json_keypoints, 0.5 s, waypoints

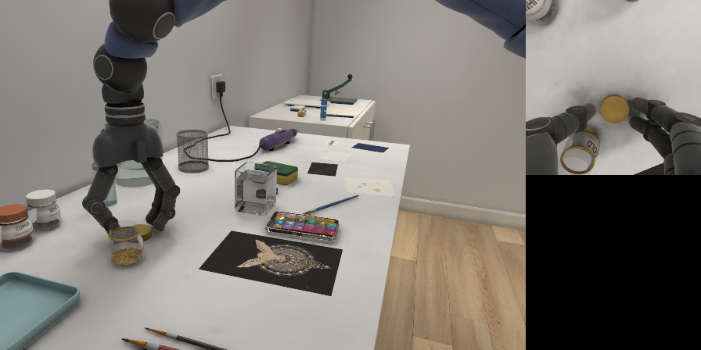R 451 -971 28, 0 0 -100, -89 45 0, 51, tips 0 -37 176, 15 36 178, -15 36 178. Camera 949 -542 338, -88 -34 -33, -37 93 2
{"arm": {"points": [451.0, -971.5, 148.4, 482.9, -987.1, 28.4, 419.9, -955.2, 28.3], "thumb": [0.0, -37.2, 176.1], "index": [15.2, 35.9, 177.6], "middle": [-15.2, 35.9, 177.6]}}

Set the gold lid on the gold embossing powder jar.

{"arm": {"points": [451.3, -970.9, 141.9, 484.0, -987.1, 22.0, 419.9, -954.6, 21.7], "thumb": [0.0, -38.0, 176.2], "index": [15.2, 36.5, 177.7], "middle": [-15.2, 36.5, 177.7]}}
